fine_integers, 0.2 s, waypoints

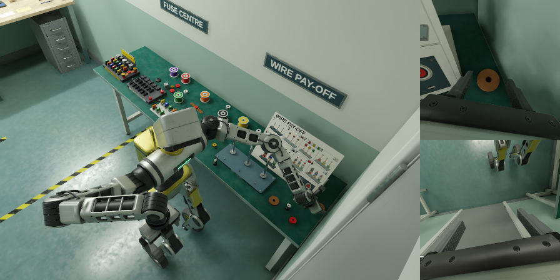R 297 -274 437, 0 0 -100, 0 100 0, 110. L 623 464 38, 38 60 -70, 84 -54 1, 70. Base. Camera 604 -439 1315, -41 50 -77, 74 68 4
29656,-27367,43667,25,31407,3,11000,62254,46389,3791,-22820,-12556,-9545,7000,0,0,0

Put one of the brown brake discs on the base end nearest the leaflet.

29645,-27366,43669,24,31407,0,11000,62564,46930,3051,-22881,-12574,-9444,7000,2,2,0
